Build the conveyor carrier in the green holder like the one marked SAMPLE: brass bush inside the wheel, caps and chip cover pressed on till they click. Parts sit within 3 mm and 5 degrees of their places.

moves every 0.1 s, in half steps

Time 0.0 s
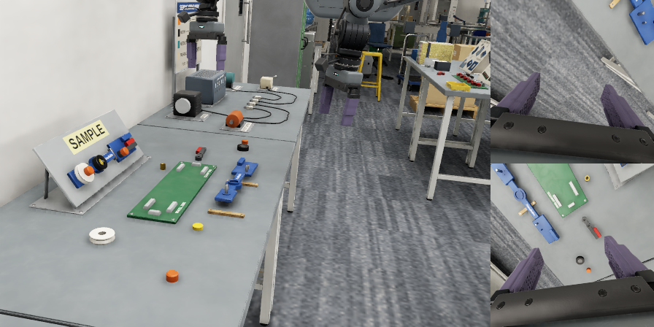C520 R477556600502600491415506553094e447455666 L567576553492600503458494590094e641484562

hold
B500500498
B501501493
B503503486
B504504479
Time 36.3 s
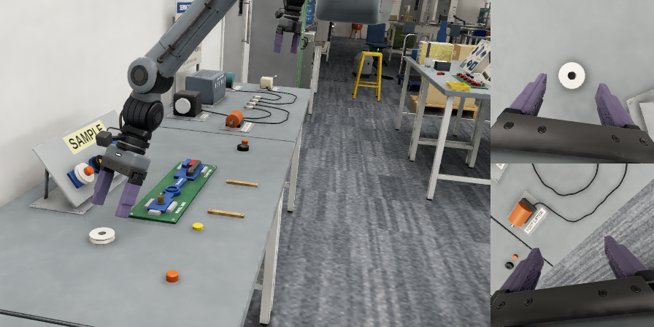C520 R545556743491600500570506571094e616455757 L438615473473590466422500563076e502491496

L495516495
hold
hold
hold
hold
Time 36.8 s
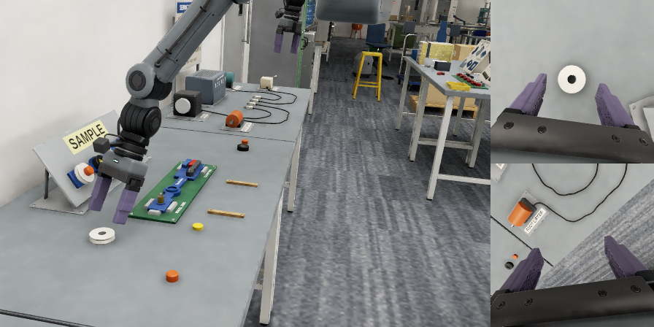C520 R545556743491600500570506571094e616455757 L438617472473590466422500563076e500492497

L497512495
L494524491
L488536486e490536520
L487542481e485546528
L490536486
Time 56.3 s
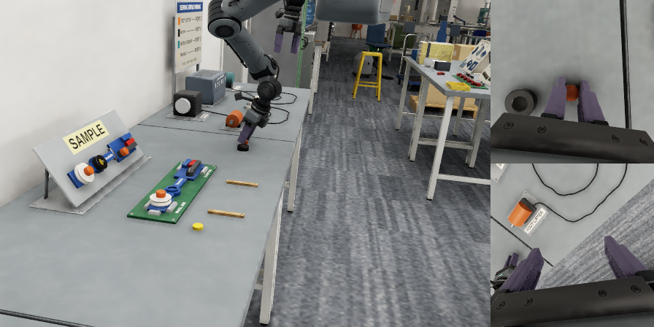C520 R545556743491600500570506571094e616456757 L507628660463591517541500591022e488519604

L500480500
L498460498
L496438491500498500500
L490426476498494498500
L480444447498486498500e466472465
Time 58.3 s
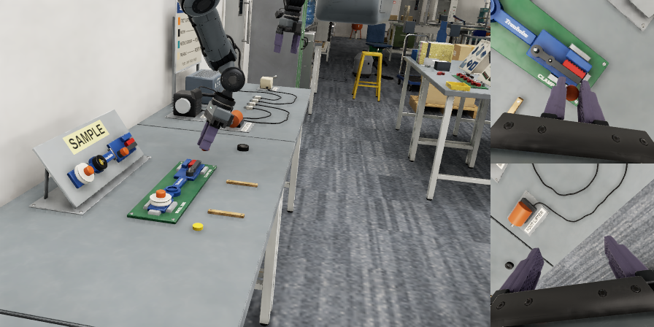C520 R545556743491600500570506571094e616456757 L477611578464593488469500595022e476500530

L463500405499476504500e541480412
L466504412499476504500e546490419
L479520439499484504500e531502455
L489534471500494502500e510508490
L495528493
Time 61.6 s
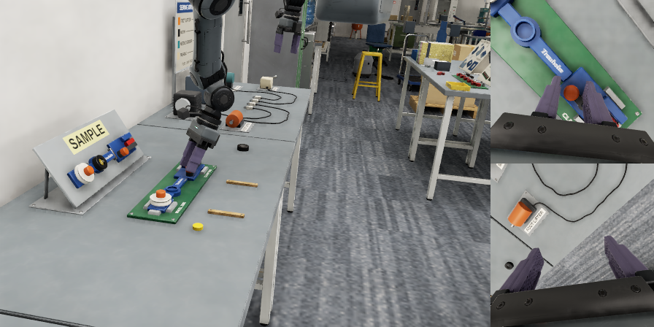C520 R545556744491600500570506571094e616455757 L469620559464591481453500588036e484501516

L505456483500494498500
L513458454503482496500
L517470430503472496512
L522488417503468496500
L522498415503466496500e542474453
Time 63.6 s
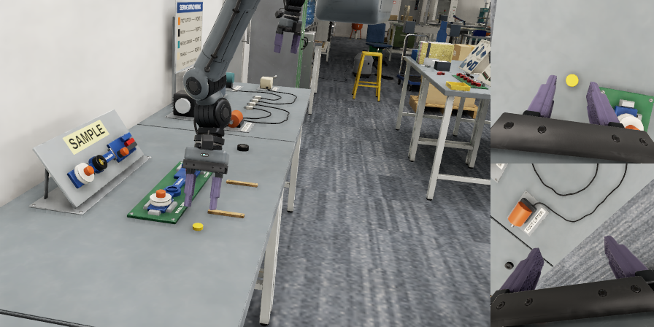C520 R545556743491600500570506571094e616455757 L486618491493591460401500516048e511486489

hold
L498520491
L496538481
L496542479
L496538481500500500460
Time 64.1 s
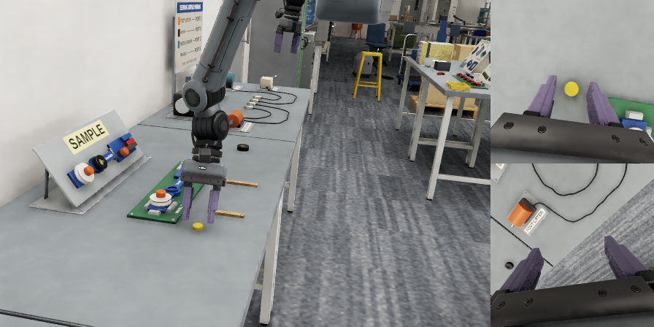C520 R545556743491600500570506571094e616455757 L485625487493591460401500516048e508490492

L498524489500500500460
L500506498500500500460
hold
L500500500500500500460
L498500500500500500469
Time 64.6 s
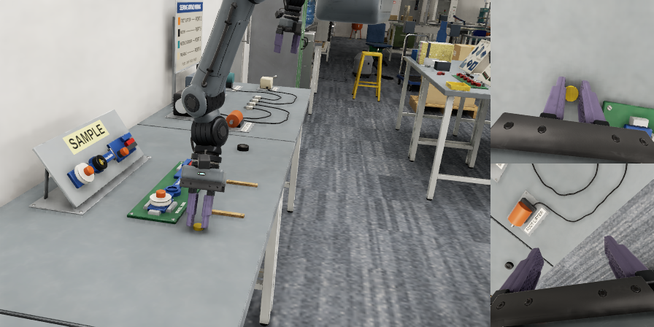C520 R545556743491600500570506571094e616455757 L485627486494591460401500516023e506492493

hold
L500500500
L502498500
L500480500
L498456502
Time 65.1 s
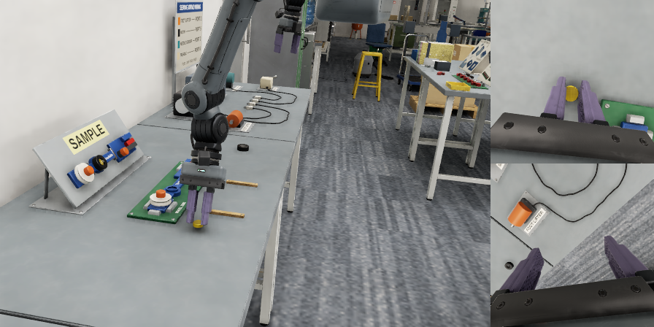C520 R545556744491600500570506571094e616455757 L484624486493591460401500516022e507491492

L494434511502506500500
L487424526502516500500
L471446554502530498500
L456476583505544497500
L449492598504552499500
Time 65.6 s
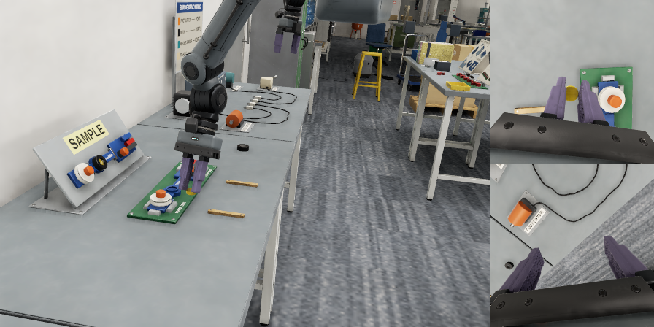C520 R545556744491600500570506571094e616455757 L477610501484593466410500543022e514483487

L447498598502554500500
L447500596500554502500
L447502598499554504500
L455510587497548504500
L461522574497540504500
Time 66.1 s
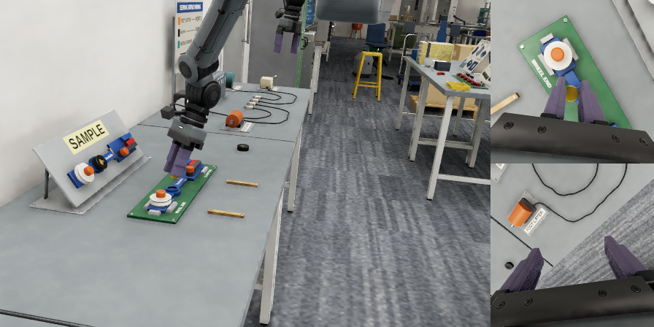C520 R545556743491600500570506571094e616455757 L463612526468592476441500580022e505489493

L477536545497524504500
L493544515500508502500
L500532500
L502516498
L500506500
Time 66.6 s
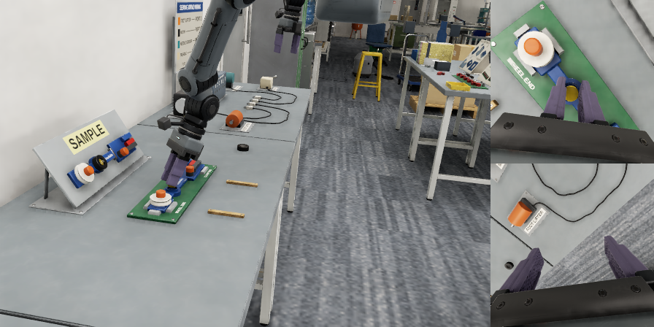C520 R545556743491600500570506571094e616455757 L461620530465591478446500584022e500495498

L500502500
hold
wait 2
L500504498
L500506498
L502506500
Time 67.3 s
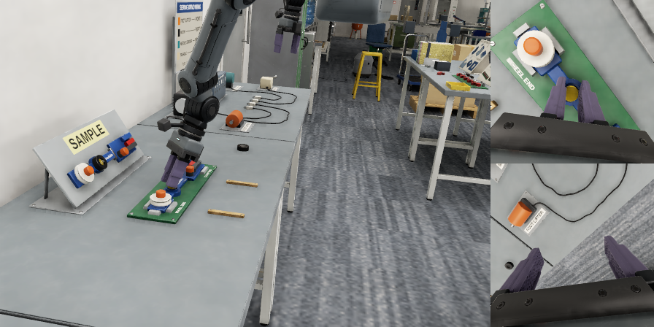C520 R545556743491600500570506571094e616455757 L461621530465591478446500584022e499495498

L500506500
L500506500
L500506500
L500506500
L500504500
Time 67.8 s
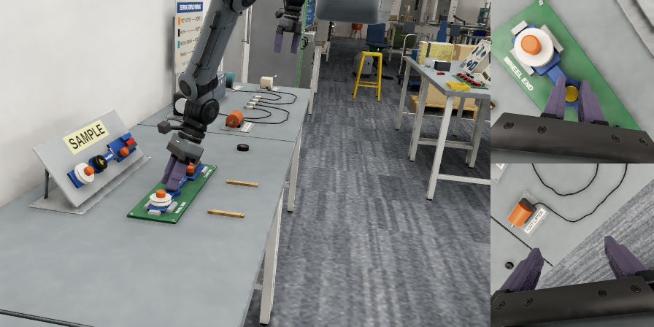C520 R545556744491600500570506571094e616455757 L461622530465591478446500584022e499496499

hold
hold
L500500500
hold
hold
hold
L500500500500500500515
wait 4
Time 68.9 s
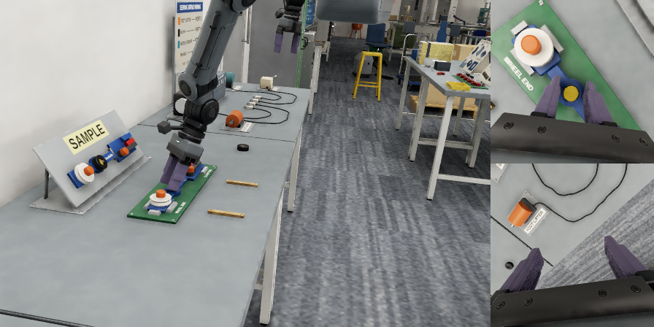C520 R545556743491600500570506571094e616455757 L461622530465591478446500584037e499496499

hold
L500494500
L502476502
L506458511500504498500
L516448532501514496500
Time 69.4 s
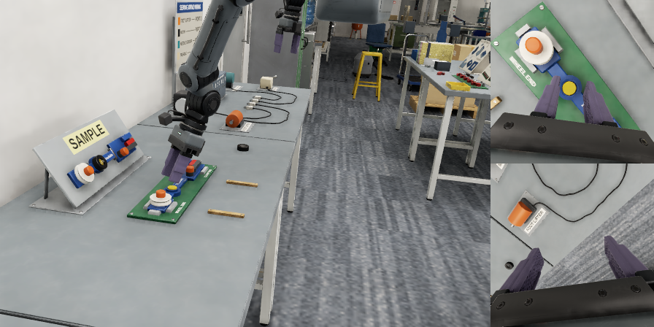C520 R545556743491600500570506571094e616455757 L462616532466592480449500586037e501493497

L528452558501522494528
L536474578499530494500
L540494589499534494500
L542500591501534492500
L542500591501534494500e467522536
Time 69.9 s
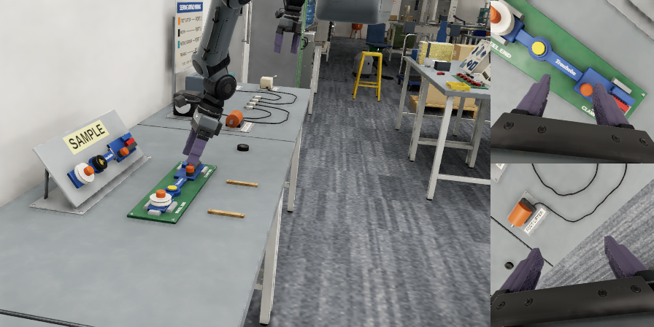C520 R545556744491600500570506571094e616455757 L473610554467594490476502597065e498494499

L542502589501534496500e464524542
L542502591503534496500e465524542
L544500590503534496500
L544500590503534496500
L544502590502534498500
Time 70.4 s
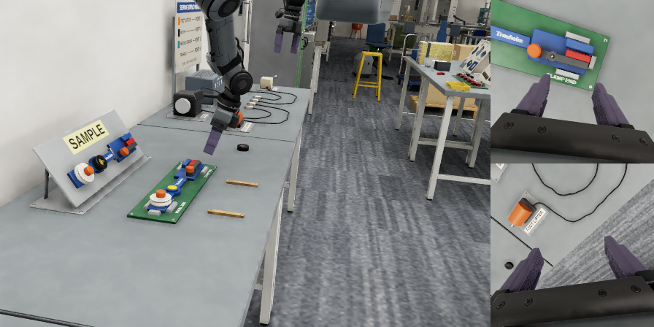C520 R545556743491600500570506571094e616455757 L483611577468595502506500600065e488502511

L542500591502534500500
L542498591502534500500e467530569
L542500591502534500500e466528571
L542500591504534501500e474528570
L542500589504534503500
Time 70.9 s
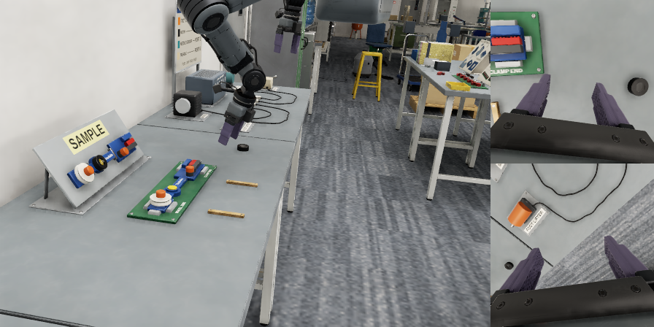C520 R545556743491600500570506571094e616455757 L496611605470594515542498591065e480511530

L542498589501536504500
L544498590503534505500
L542500591503534505500
L540504587503532507500e494520584
L533512582503528507500e497516581
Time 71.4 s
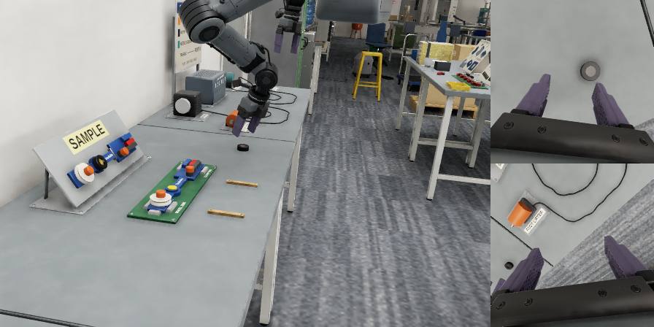C520 R545556743491600500570506571094e616455757 L507611628472592526567499574065e477518553

L522522567503522505500e499510567
L506530542502512502500
L494528519
L495516505
hold
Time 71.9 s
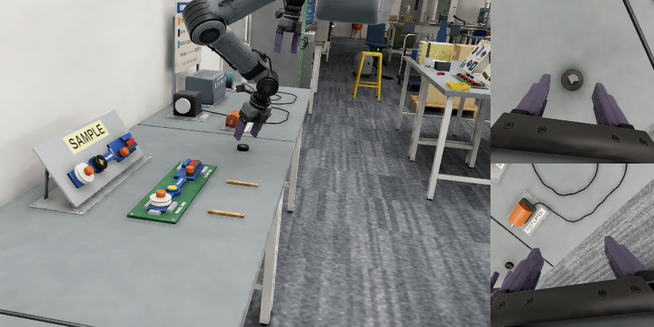C520 R545556743491600500570506571094e616455757 L509617639473592530574500567065e478520564

hold
L497510504
L492522509
L491534513
L489542516
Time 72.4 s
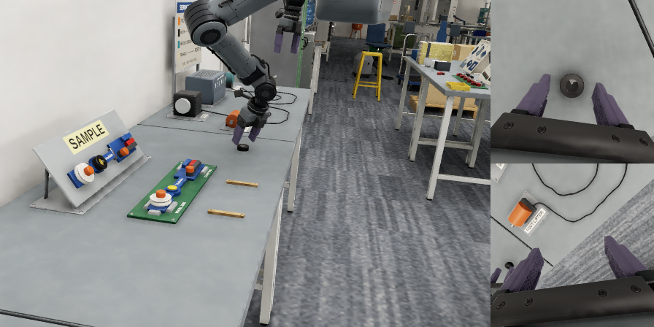C520 R545556743491600500570506571094e616455757 L507622640473591530574500567065e478521566

L490536512
L492522509502502500460
L495510503500500500460
L498504500500500500460
hold
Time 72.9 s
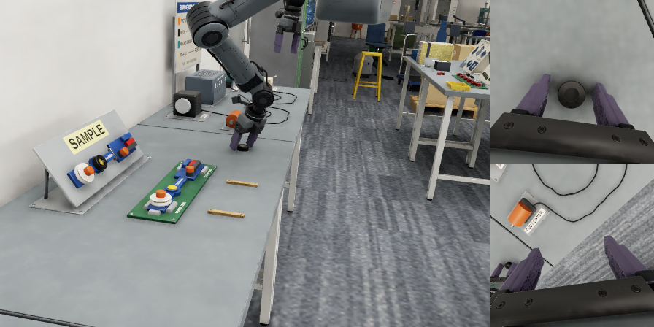C520 R545556744491600500570506571094e616455757 L506628642473591530574500567065e479523569

hold
L500498500500500500460
L500500500500500500460
L500500500500500500490
L500496500500500500490
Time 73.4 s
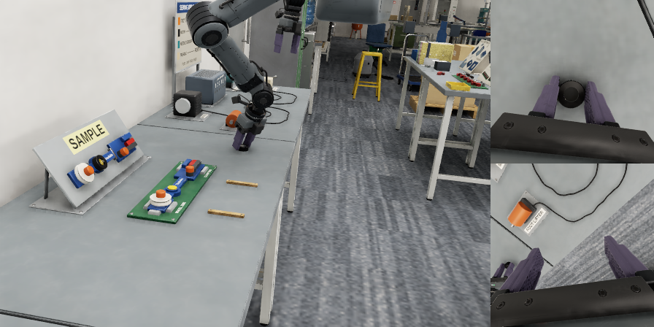C520 R545556743491600500570506571094e616455757 L506628642473591530575500567040e479523569

L500478500500500500490
L498458498
L496436487498494498500
L489426471499486496500
L476446443497474493500
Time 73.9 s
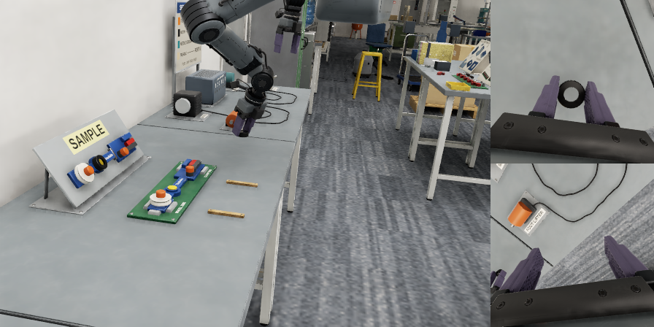C520 R545556744491600500570506571094e616455757 L504613638473592528569498572040e477519562

L465474414496464491500
L462492401496458489500e503482419
L460500399496456489500
L460502399496454491500
L462502399495454493500
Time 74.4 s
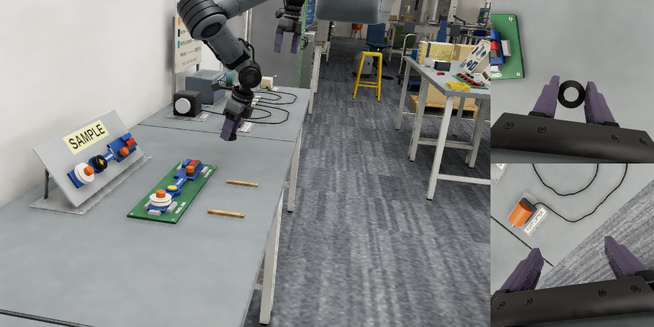C520 R545556744491600500570506571094e616455757 L494611613473595515538496592040e479515539

L460502399495456495500
L460502399495456495500
L462502401494454497500
L462502401494454499500e519472443
L460500401496456501500e523468445
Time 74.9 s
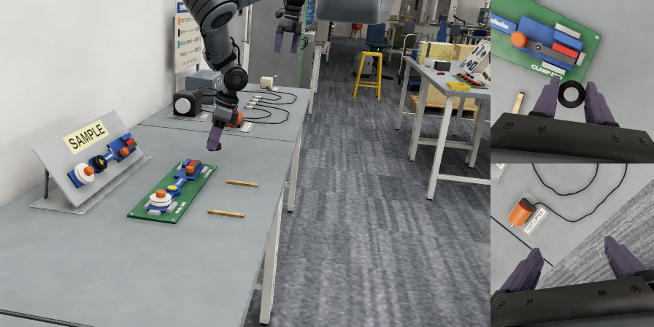C520 R545556744491600500570506571094e616456757 L483611582474596497491500600040e485508520

L460498399496456501500e527468446
L462500399495454503500e528472450
L462500401495454505500e527474456
L460500401495456507500e526476460
L460500399495456507500e525476464
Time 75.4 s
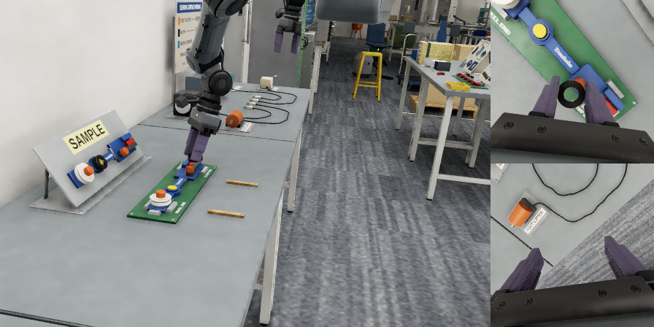C520 R545556744491600500570506571094e616455757 L472611554474595482449503586040e492500506

L462500399495456507500
L461500403496458509500
L464508410496460511500
L470520423496466509500
L482534456497480506500
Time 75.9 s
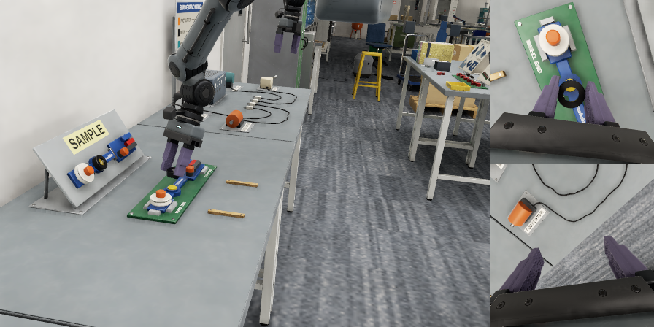C520 R545556743491600500570506571094e616455757 L462614530476592469421500562040e498496500

L494542487
L500532500
L502516502
L500506500
L500502500
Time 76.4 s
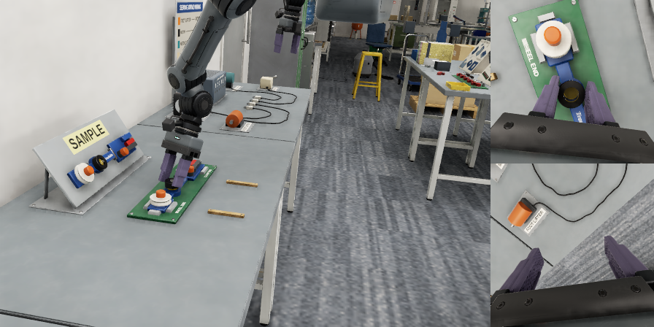C520 R545556743491600500570506571094e616455757 L462620529475592468421500561040e497500502

hold
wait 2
L498502500
L498504500
L500506500
L500508500
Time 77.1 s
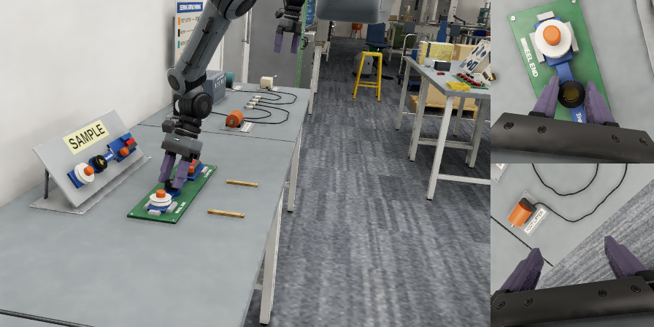C520 R545556743491600500570506571094e616455757 L462621529475592468421500561040e496500502

L500508500
L500508502
hold
hold
hold
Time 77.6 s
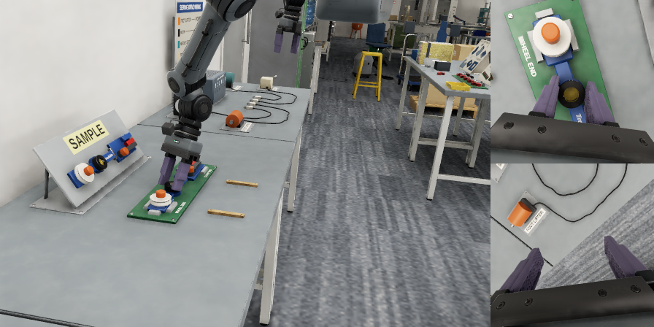C520 R545556743491600500570506571094e616455757 L462623529475592468421500561040e496501503

L502514500
L502526502
L504524503
L504518503
L504510501
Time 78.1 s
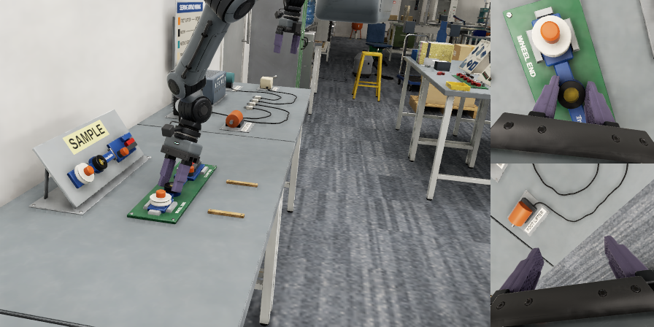C520 R545556743491600500570506571094e616455757 L462624529475591468421500561040e496502504

L502502500
L502500500
hold
hold
L502498500502500500514
hold
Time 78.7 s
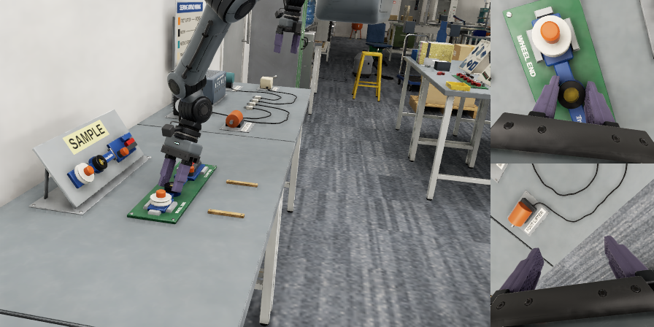C520 R545556744491600500570506571094e616455757 L462624529475592468421500561040e496502503

L500500500500500500500
hold
hold
hold
L500496500
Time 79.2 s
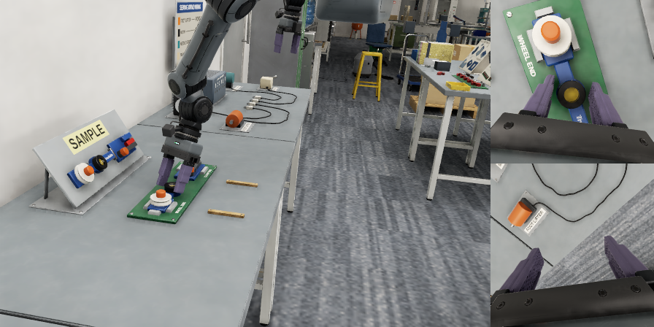C520 R545556743491600500570506571094e616455757 L462624529475591468421500561054e496502503

L500482500
L502466498
L511446496
L524434490500500500540
L546440482
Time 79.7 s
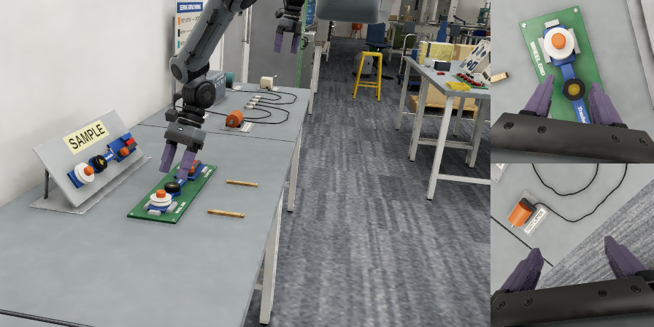C520 R545556744491600500570506571094e616455757 L465612528475592468421499561054e500495498

L568454474
L579466472
L581470471
L579470470
L577472472
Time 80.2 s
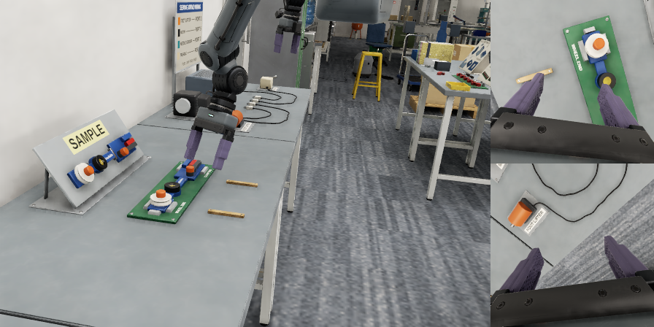C520 R545556744491600500570506571094e616455757 L483602522475591468421499561084e514483487

L559480479
L537486487
L519494496e520492492
hold
L500500500
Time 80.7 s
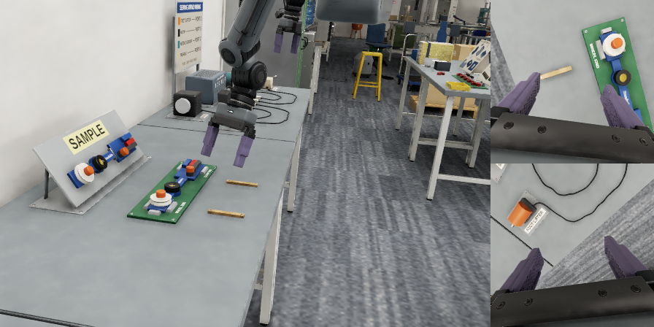C520 R545556743491600500570506571094e616456757 L495598518475592468421499561094e521478484

hold
hold
hold
hold
hold
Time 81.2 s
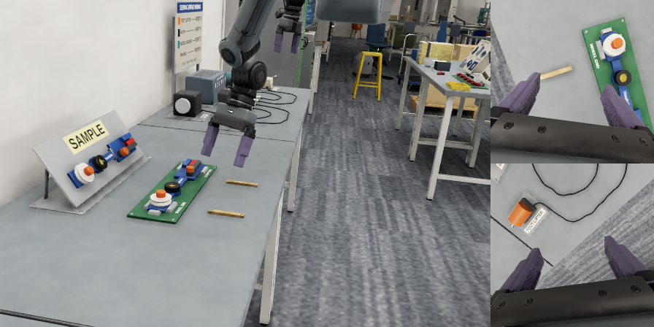C520 R545556743491600500570506571094e616455757 L495598517475592468421500561094e521478484

hold
hold
hold
hold
hold
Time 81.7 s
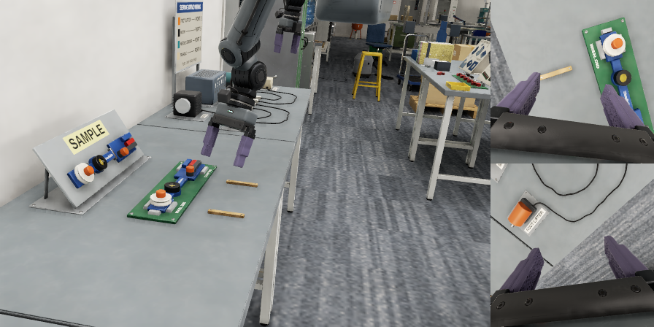C520 R545556743491600500570506571094e616455757 L495598517475592468421500561094e521478484

done
